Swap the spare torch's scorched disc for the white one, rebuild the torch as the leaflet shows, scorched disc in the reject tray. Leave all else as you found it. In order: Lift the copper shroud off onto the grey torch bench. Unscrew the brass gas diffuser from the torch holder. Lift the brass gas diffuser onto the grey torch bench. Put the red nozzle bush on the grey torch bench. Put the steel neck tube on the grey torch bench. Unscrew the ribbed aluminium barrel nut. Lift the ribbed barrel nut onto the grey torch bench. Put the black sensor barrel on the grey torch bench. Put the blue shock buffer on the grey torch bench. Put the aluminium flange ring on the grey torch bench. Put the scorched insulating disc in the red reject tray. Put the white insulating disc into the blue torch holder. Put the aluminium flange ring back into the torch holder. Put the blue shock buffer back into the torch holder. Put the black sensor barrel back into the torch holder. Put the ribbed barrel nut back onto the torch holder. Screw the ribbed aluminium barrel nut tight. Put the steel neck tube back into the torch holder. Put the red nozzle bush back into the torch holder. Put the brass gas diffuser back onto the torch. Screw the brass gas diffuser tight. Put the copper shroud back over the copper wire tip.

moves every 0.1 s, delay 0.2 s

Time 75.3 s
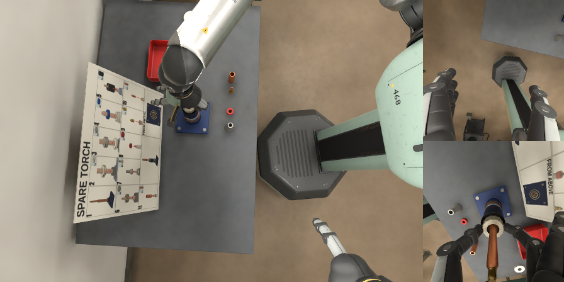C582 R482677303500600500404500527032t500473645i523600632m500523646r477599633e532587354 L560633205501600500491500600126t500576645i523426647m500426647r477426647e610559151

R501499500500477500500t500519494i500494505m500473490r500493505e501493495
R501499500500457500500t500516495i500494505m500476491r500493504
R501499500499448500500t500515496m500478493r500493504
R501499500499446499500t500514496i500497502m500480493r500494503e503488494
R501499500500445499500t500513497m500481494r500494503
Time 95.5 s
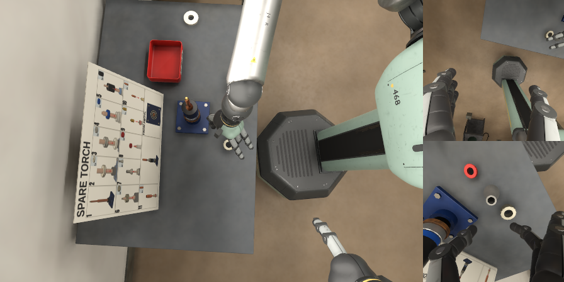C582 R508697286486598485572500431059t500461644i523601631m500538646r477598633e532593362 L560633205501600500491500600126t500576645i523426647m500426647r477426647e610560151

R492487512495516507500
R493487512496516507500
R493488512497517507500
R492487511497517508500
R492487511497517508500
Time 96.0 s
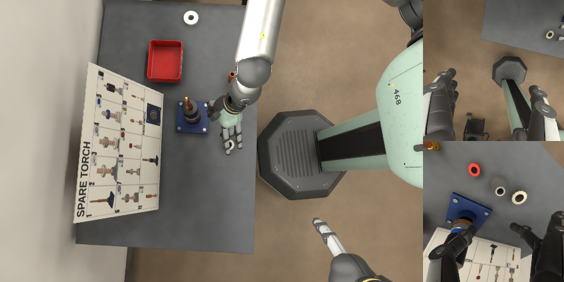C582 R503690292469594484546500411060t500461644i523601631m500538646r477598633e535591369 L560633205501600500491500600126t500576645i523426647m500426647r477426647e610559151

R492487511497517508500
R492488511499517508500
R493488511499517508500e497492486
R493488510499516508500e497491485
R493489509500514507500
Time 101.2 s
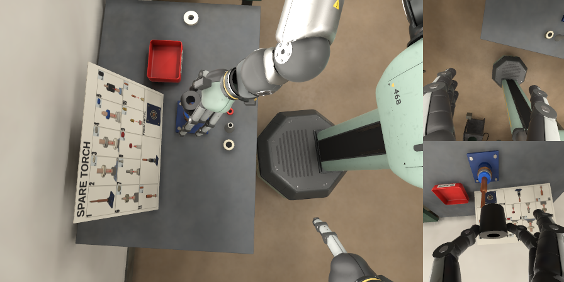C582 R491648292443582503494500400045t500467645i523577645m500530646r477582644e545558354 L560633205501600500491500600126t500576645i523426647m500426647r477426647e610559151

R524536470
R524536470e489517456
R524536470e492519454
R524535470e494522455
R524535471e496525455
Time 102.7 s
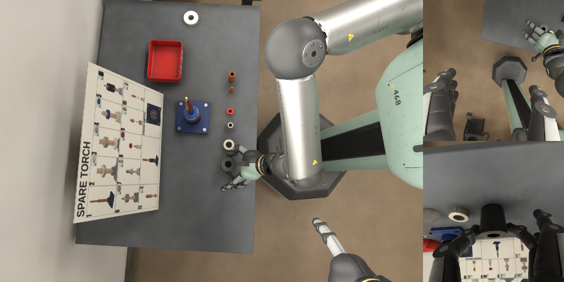C582 R516707259443582504494500400045t500467645i523577645m500530646r477582644e537596303 L560633205501600500491500600126t500576645i523426647m500426647r477426647e610559151

Rt500499500
Rm500501500
Rt500499500
Rt500495500i500502499m500505500r500501499
Rt500494500i500513493m500506500r500510494
Rt500495500i500517491r500513492
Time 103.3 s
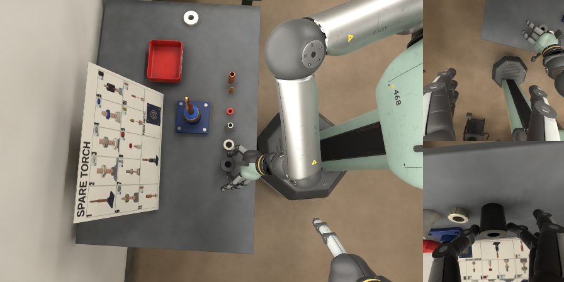C582 R516706259443582503494500400051t500465645i523578645m500533647r477582644e537596303 L560633205501600500491500600126t500576645i523426647m500426647r477426647e610559151

Ri500519488r500513491
Rt500499500i500512491r500510492
Rr500508493
R501498501i500503498r500506495
R501492501r500504497
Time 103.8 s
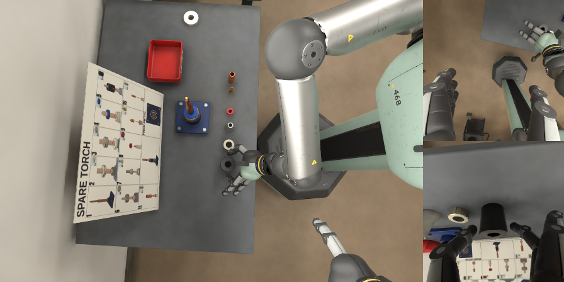C582 R516706259443582503494500400060t500461645i523596635m500538647r477598632e537596303 L560633205501600500491500600126t500576645i523426647m500426647r477426647e610559151

R500484504t500502500i500507494m500498500
R495476513t500503500i500505496m500496500
R489473524t500506499i500501499m500490499r500497502
R484479537t500501500i500502498m500499500r500499500e492478540
R479487548r500501499e492482547
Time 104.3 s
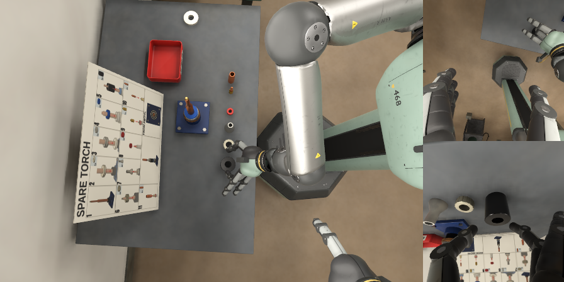C582 R513697264443582503494500400054t500463645i523601631m500534647r477602630e535588310 L560633205501600500491500600126t500576645i523426647m500426647r477426647e610559151

R478492550e494486550
R477493551
R476493550i500503497e497499562
R475495547e499509566
R469502538e500521559
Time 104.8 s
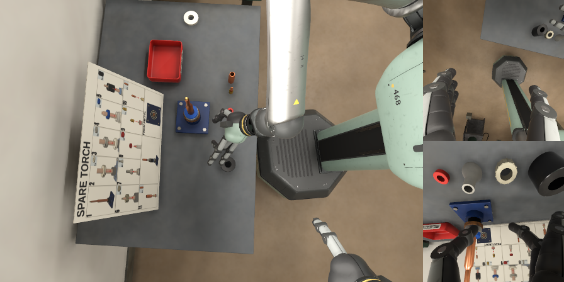C582 R501692290443582503494500400055t500463645i523600631m500535647r477603629e532582339 L560633205501600500491500600126t500576645i523426647m500426647r477426647e610559151

R464509526t500502500i500502498m500498500e501522541
R470510513500500500500t500505500m500495500
R482506504t500509500m500491500
R492502501t500511500m500490500
R499500500t500504499i500502498m500495499r500499501
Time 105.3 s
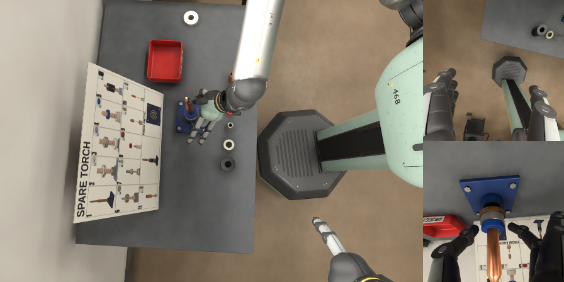C582 R485695302443582503494500400047t500466645i523600632m500531647r477603629e532590357 L560633205501600500491500600126t500576645i523426647m500426647r477426647e610559151

Rt500506499i500499500m500492498r500495504
Rt500508497i500496503m500488496r500494505
Rt500508498i500494504r500494505
Rt500510498i500495503m500487497r500494505
Ri500498502r500494505
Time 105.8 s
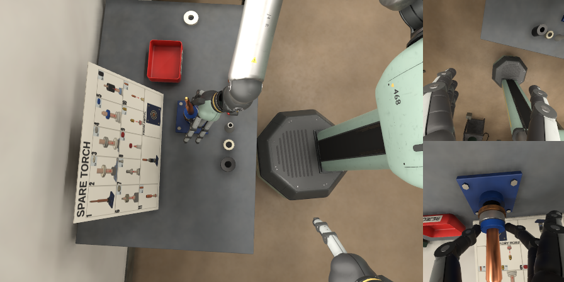C582 R484696302443582503494500400041t500469645i523593637m500527646r477598633e532590357 L560633205501600500491500600126t500576645i523426647m500426647r477426647e610559151

Rr500493505
Ri500501499r500493505
hold
R501498500i500498501m500488497r500496503
R501492500t500509498i500496502m500489497r500498501
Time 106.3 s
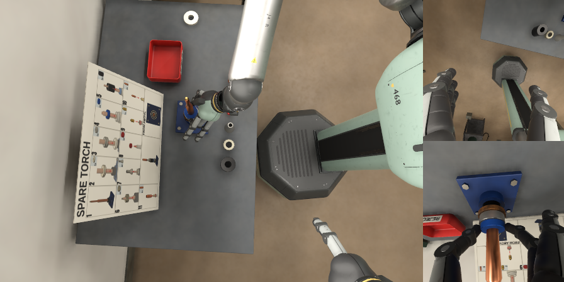C582 R484696302443582503494500400040t500469645i523589640m500527646r477589640e532590357 L560633205501600500491500600126t500576645i523426647m500426647r477426647e610559151

R501485501i500496503r500499500
R501476501500500498500t500508498i500495502m500490498r500501499
R500471501500500495500i500497502
R499474501500500490500i500500499
R498479501499500486500i500498501m500490498e505486503
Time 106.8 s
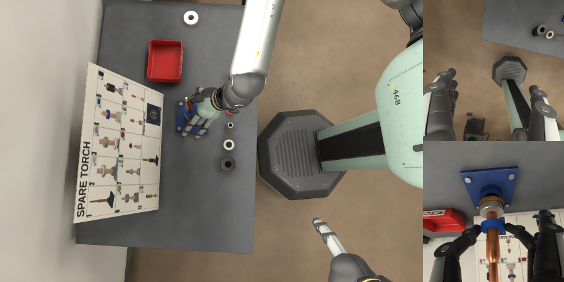C582 R484686302446584503494500400041t500469645i523583643m500527646r477584643e534585360 L560633205501600500491500600126t500576645i523426647m500426647r477426647e610559151

R497483501499500483500i500499500
R497487500499500482500i500496502
R497492500499500482500
R496495500499501482500
R497497500498501482500
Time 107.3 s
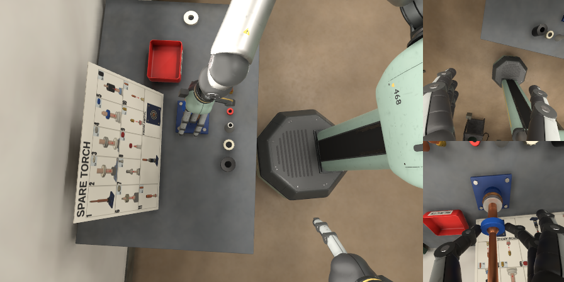C582 R483679302473596502495501400041t500469645i523581644m500527647r477584643e535580360 L560633205501600500491500600126t500576645i523426647m500426647r477426647e610559151

R497497500498500483500
R498495500499500488500
R499489500500500493500
R500476500500500496500
R501464500e506481493
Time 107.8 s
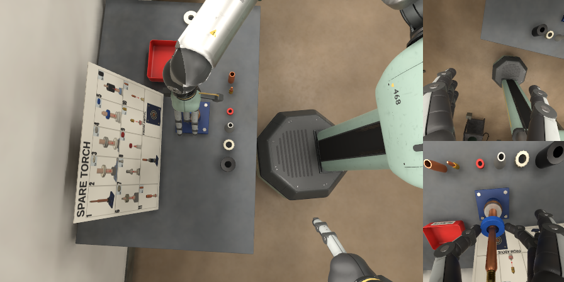C582 R482675302500600500495500400041t500469645i523580645m500527647r477584643e533581352 L560633205501600500491500600126t500576645i523426647m500426647r477426647e610559151

R501455501e511470492
R501449501e514466489
R501453495e513470484
R501462486e511476477
R501483474e504489470
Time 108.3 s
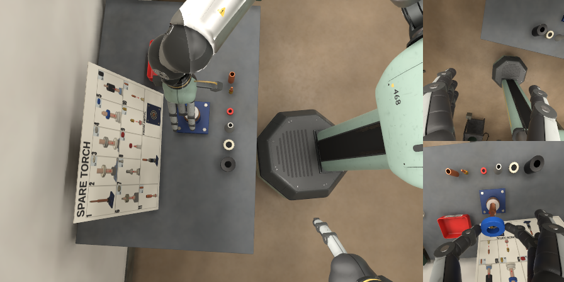C582 R482652301500600500495500400041t500469645i523580645m500527647r477584643e539566348 L560633205501600500491500600126t500576645i523426647m500426647r477426647e610559151

R501504464
R502524463500500500500
R502537469
R502544476
R502546481
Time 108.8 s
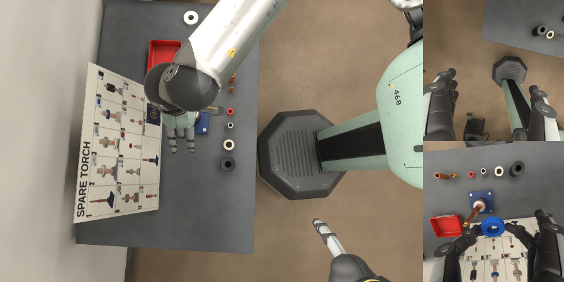C582 R483657283500600501495501400041t500469645i523580645m500527647r477584643e537569333 L560633205501600500491500600126t500576645i523426647m500426647r477426647e610559151

R502549482
R502548482
R502549483
R501548484
R502549488
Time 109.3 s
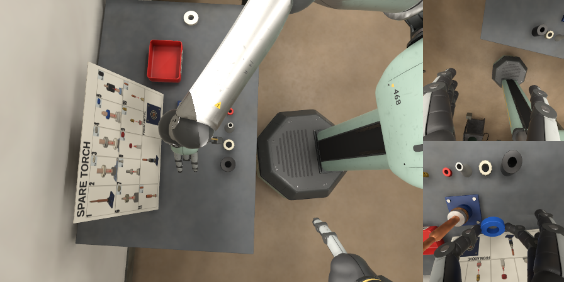C582 R483684272501600500494500400041t500469645i523580645m500527647r477584643e532587324 L560633205501600500491500600126t500576645i523426647m500426647r477426647e610559151

R502550492
R501546497
R501537499
R501525501
R502514501t500505499i500499500m500492498r500504498
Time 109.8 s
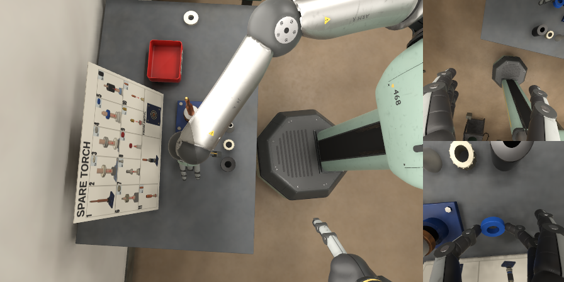C582 R483710268500600501495501400041t500469645i523580645m500527647r477584643e531605316 L560633205501600500491500600126t500576645i523426647m500426647r477426647e610559151

R501505501t500502500m500497500r500501499
Rt500499500i500501500m500501500r500499500
Ri500501500r500499501
Rt500499500m500501500r500497502
Rt500498500m500501500
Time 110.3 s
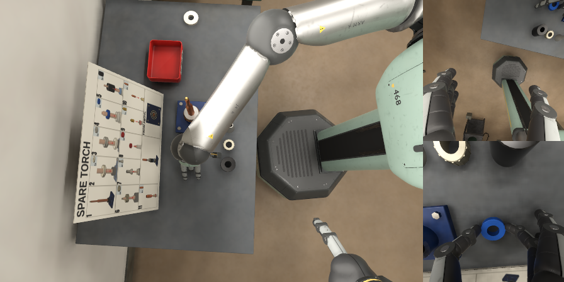C582 R483714268500600500495500400043t500468645i523580645m500529647r477584643e531608316 L560633205501600500491500600126t500576645i523426647m500426647r477426647e610559151

Rt500496500i500504498m500504500r500503499
Rt500494500i500510494m500507500r500510494
Rt500495500i500513492r500512492
Rt500497500i500513492r500508494
Rt500499500i500513491r500510492
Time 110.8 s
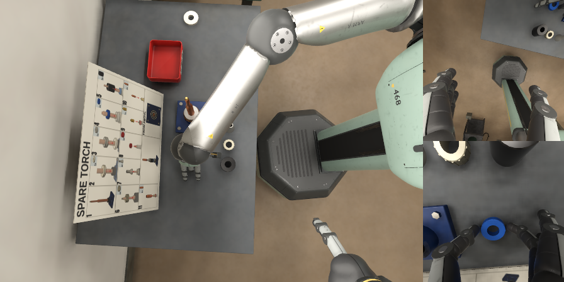C582 R483714268500600500495500400053t500464645i523588640m500534647r477590639e531608316 L560633205501600500491500600126t500576645i523426647m500426647r477426647e610559151

Ri500510492r500509493
hold
R502499502r500504496
Ri500504496
Ri500504496r500503497
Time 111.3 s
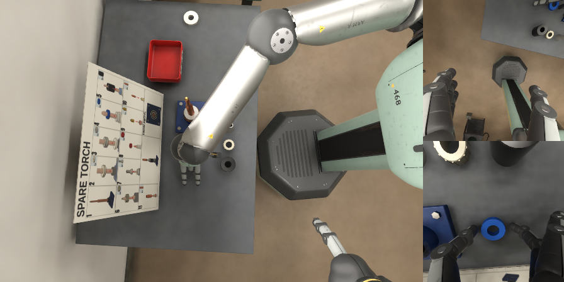C582 R483714268500600500495500400055t500463645i523599632m500536647r477601631e531607316 L560633205501600500491500600126t500576645i523426647m500426647r477426647e610559151

R501499501
Rr500504496
Rr500504496
R501496501
R501490501
R502480501500500503500t500497500m500502499
R502469502500500506500
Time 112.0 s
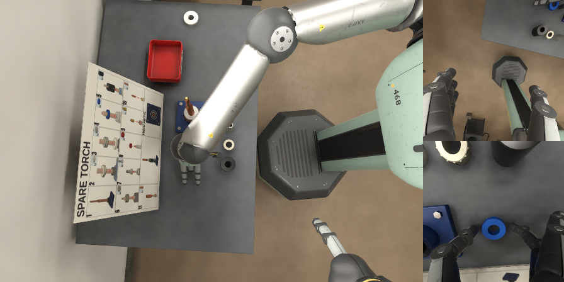C582 R483712268500600500495500400055t500463645i523599632m500536647r477599632e531606317 L560633205501600500491500600126t500576645i523426647m500426647r477426647e610559151

R503463506501500510500m500502500
R506466513501500514500
R510475522501500516500
R513483532501500517500
R516492539501499517500
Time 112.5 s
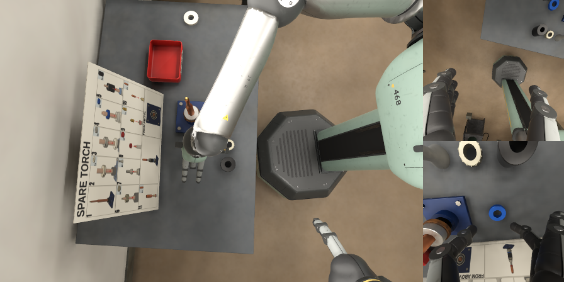C582 R485695274479598501494500400060t500461645i523599632m500538647r477599632e530591332 L560633205501600500491500600126t500576645i523426647m500426647r477426647e610559151

R518498543501499517500
R517501543501500517500
R513502541501500516500e504497526
R501505534501500512500e502507522
R486510522501500507500e500519522
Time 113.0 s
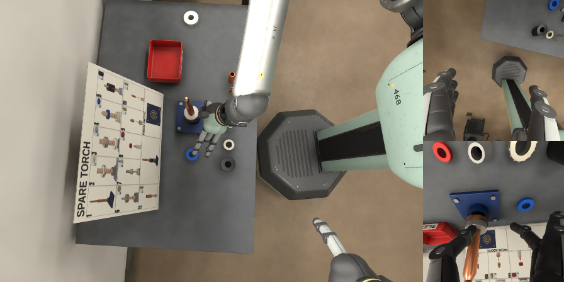C582 R493694296449586502495500400060t500460645i523599632m500538647r477599632e531586352 L560633205501600500491500600126t500576645i523426647m500426647r477426647e610559151

R480512514501500504500t500503500i500503497m500496500r500503497e499521515
R483509507t500507500m500493500e499512505
R490504502t500510500m500490500
R497500500t500502500m500497499
Rt500505499i500502498m500492498r500502498
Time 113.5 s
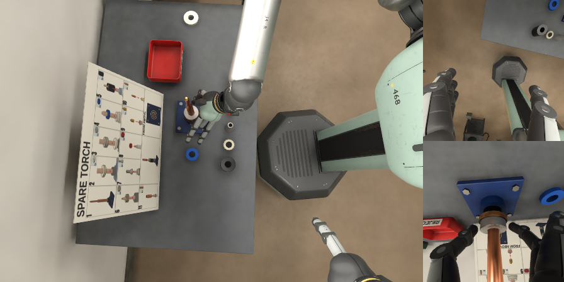C582 R484699302443582503495500400050t500465645i523599633m500532647r477599632e531593358 L560633205501600500491500600126t500576645i523426647m500426647r477426647e610559151

Rt500508498i500499501m500488497r500499501
Rt500509498i500496503m500487497r500496504
Rt500509499i500494504m500487498r500494504
Rt500509499i500494504r500494504
Ri500493504r500493504
Ri500493504r500493504
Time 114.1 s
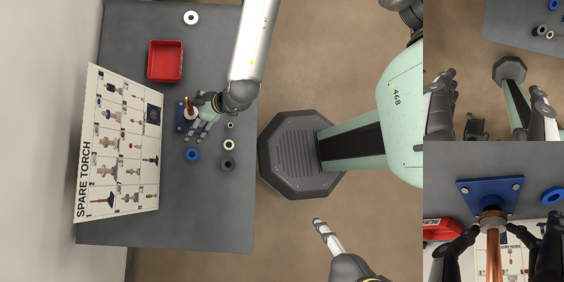C582 R484699302443582503495500400045t500467645i523592637m500529646r477592637e531593358 L560633205501600500491500600126t500576645i523426647m500426647r477426647e610559151

Ri500493504r500493504
Ri500493504r500493504
Ri500493504r500493504
hold
R500500500i500495502r500496502
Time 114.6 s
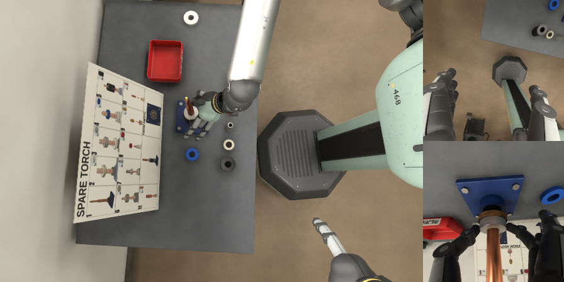C582 R484699302443582503495500400045t500467645i523583643m500529646r477582643e531593358 L560633205501600500491500600126t500576645i523426647m500426647r477426647e610559151

hold
R501500500
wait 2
R501493500
R500484500
R500469500
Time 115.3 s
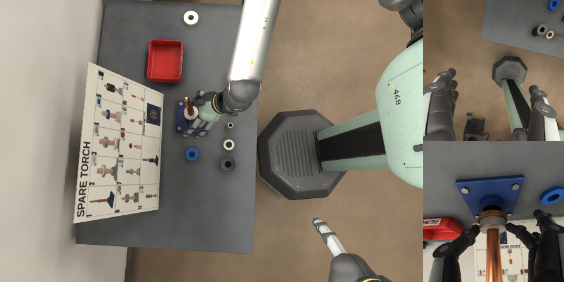C582 R484698302443582503495500400045t500467645i523577645m500529647r477579645e531593358 L560633205501600500491500600126t500576645i523426647m500426647r477426647e610559151

R500456500e508473506
R500448501e511467507
R500445500e512469507
R500444500e514469507
R500444501e515470506
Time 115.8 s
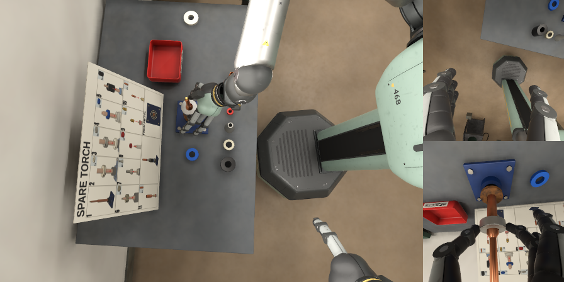C582 R484675302443582503495500400045t500467645i523577645m500529647r477579645e536579362 L560633205501600500491500600126t500576645i523426647m500426647r477426647e610559151

R501445500e515472504
R501448496e514474501
R504464485e508479487
R506480473499501500500e504479471
R507502462e496490461
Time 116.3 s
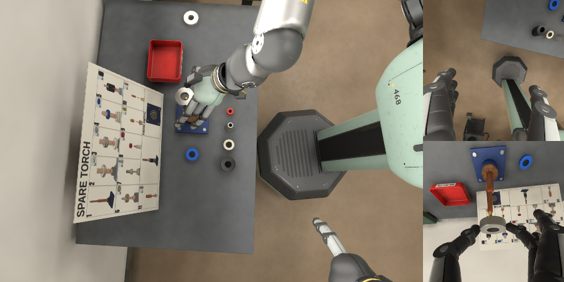C582 R485648299443582503495500400045t500467645i523577645m500529647r477579645e544564362 L560633206501600500491500600126t500576645i523426647m500426647r477426647e610559151

R508520458499500500500e488505458
R508534461498500500500e484517460
R507540468498500501500e484522465
R507544471498500501500e484527466
R507544472498500501500
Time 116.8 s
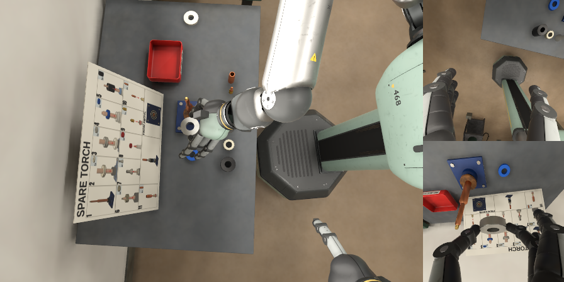C582 R488660278443582501494497400045t500467645i523577645m500529647r477579645e538567341 L560633205501600500491500600126t500576645i523426647m500426647r477426647e610559151

R507544472498499500500
R507545472498499500500
R506543473498500501500
R507545472498500500500
R507544473497500500500
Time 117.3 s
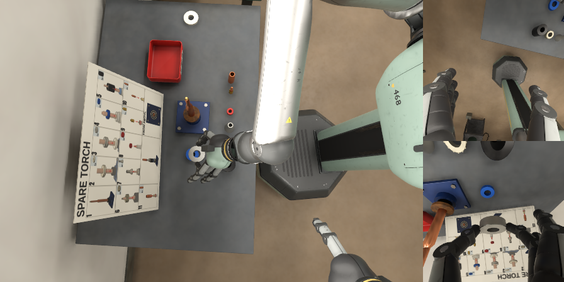C582 R491686262442582499494495400045t500467645i523577645m500529647r477579645e533585323 L560633205501600500491500600126t500576645i523426647m500426647r477426647e610559151

R507543474
R505540481
R504536488499499501500e500538490
R503525495e498533501
R501515500499500500500t500507499m500491498r500499500e498521504
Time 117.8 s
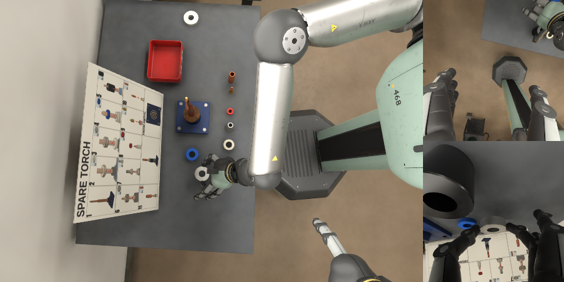C582 R494709249442582497494492400045t500467645i523577645m500529647r477579645e533605310 L560633205501600500491500600126t500576645i523426647m500426647r477426647e610559151

Rt500502500m500497500
Rt500499500m500501500r500501500
Rr500501500
Rt500499500
Rt500499500m500501500
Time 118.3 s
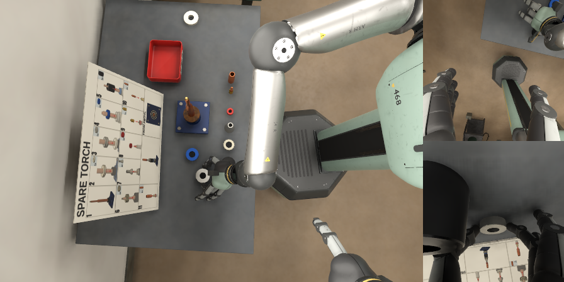C582 R494713249442582496494491401048t500466645i523577645m500531647r477579645e532610311 L560633205501600500491500600126t500576645i523426647m500426647r477426647e610559151

Rt500496500m500503500
Rt500493500i500508496m500508500r500508496
Rt500494500i500514492m500507500r500514492
Rt500497500i500514492m500504500r500514492
Ri500513492r500512492
R501498501i500510493r500509493
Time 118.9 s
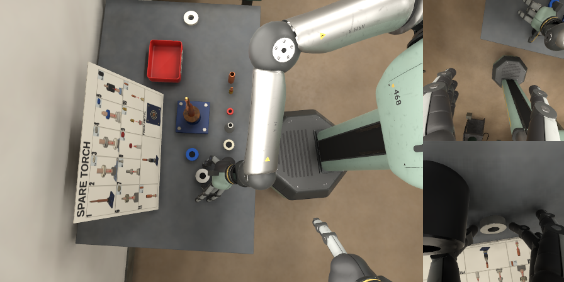C582 R494713249442582496494491401060t500461645i523586640m500538647r477588640e532610311 L560633205501600500491500600126t500576645i523426647m500426647r477426647e610559151

R501493502i500508494
R501488505t500498500i500507494m500502500r500504497
R501483516501500500500t500496500i500505496m500504500r500507494
R502481529r500506495
R502483540502500500500
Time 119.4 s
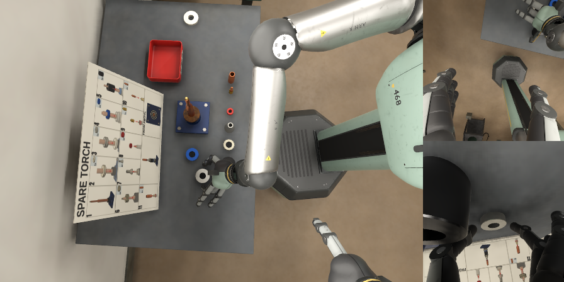C582 R494710251442582496494492401061t500460645i523600631m500539647r477598633e531607315 L560633205501600500491500600126t500576645i523426647m500426647r477426647e610559151

R502488547502500500500e495482535
R502491549502500500500
R502491548503500500500
R502491549503500500500
R502491549502500499500e503486541
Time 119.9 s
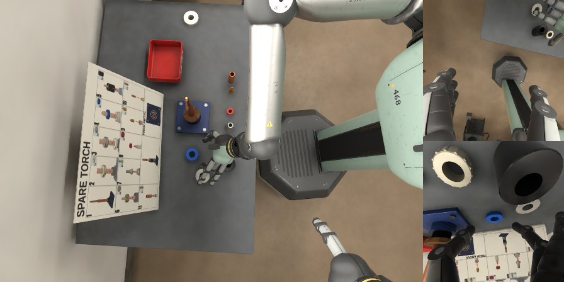C582 R495702277442582499495496400067t500457645i523602629m500541647r477603629e528598335 L560633205501600500491500600126t500576645i523426647m500426647r477426647e610559151

R499492547502500499500
R494496543503500500500
R484503532
R477508518t500502500m500498500
R479508508t500505500m500495500e500511509
